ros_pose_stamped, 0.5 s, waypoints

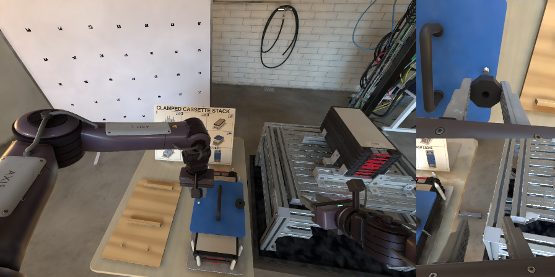R 441 -287 217, 75 16 -65, 21 -98 0, 41. L 486 70 130, 0 0 -100, 0 100 0, 34. Base. Camera 138 5 721, 74 6 -67, 8 -100 0
right_pose: {position: {x: 0.4415, y: -0.2871, z: 0.2168}, orientation: {x: -0.902, y: -0.093, z: -0.419, w: 0.045}}
right_gripper: {position: 0.0412}
left_pose: {position: {x: 0.4864, y: 0.0702, z: 0.1298}, orientation: {x: 0.002, y: -1.000, z: 0.000, w: 0.002}}
left_gripper: {position: 0.0342}
base: {forward: 0.0000, left: 0.0000, turn_left: 0.000}

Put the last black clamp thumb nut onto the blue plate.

right_pose: {position: {x: 0.4415, y: -0.2871, z: 0.2167}, orientation: {x: -0.902, y: -0.093, z: -0.419, w: 0.044}}
left_pose: {position: {x: 0.4850, y: 0.0704, z: 0.0962}, orientation: {x: 0.053, y: -0.999, z: -0.003, w: 0.001}}
left_gripper: {position: 0.0002}
base: {forward: 0.0001, left: -0.0002, turn_left: 0.000}
